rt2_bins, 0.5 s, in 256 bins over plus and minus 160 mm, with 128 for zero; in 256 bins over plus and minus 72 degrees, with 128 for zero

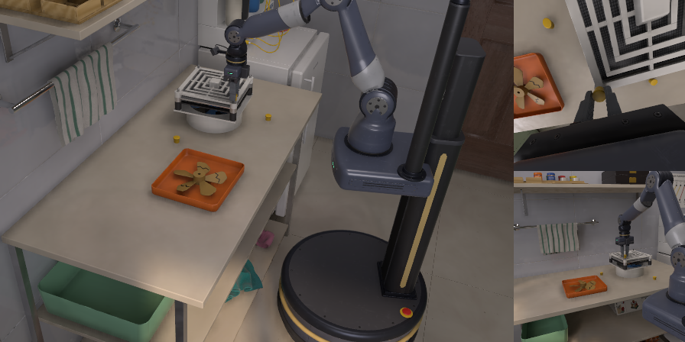R 526 -86 173, 0 0 -100, -20 -98 0, 22. Base. Camera 402 1614 1087, 1 -81 -58, -100 -6 7

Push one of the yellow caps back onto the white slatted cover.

0 128 125 128 128 128 128 255 128 128 128
